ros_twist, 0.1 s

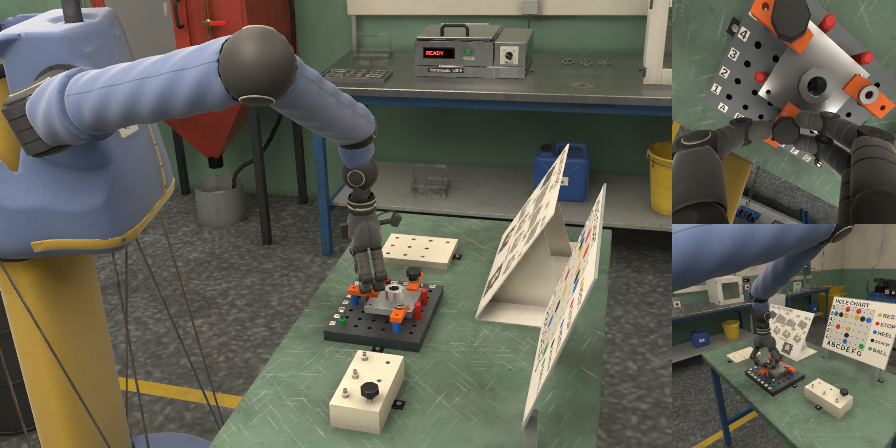R 671 -118 75, 1 0 -100, 36 -93 0, 23, tips 0 -23 158, 15 22 160, -15 21 160. Base. Camera 871 -1678 945, -15 90 -42, 99 14 -6

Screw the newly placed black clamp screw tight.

twist: {linear: {x: 0.004, y: 0.003, z: 0.000}, angular: {x: 0.01, y: 0.00, z: -1.83}}
gripper: {position: 0.008}
thumb: {thumb_x: 0.000, thumb_y: 0.012, thumb_z: -0.012}
index: {index_x: 0.000, index_y: -0.012, index_z: -0.001}
middle: {middle_x: 0.000, middle_y: 0.000, middle_z: 0.000}
cmd_vel: {linear: {x: 0.000, y: 0.000}, angular: {z: 0.00}}
